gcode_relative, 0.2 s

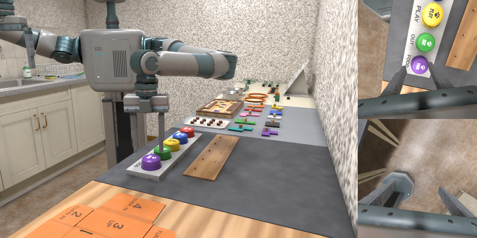R 441 -280 316, 0 0 -100, 0 -100 0, 128. L 652 227 78, 0 0 -100, 2 100 0, 66. Base. Camera 1416 322 387, -96 0 -27, 0 100 0

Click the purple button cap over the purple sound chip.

T1 G91 G1 X-0.3 Y0.0 Z0.1
T2 G91 G1 X-21.4 Y-23.8 Z30.2 A-0.1 B-0.1 C0.0 S99.0
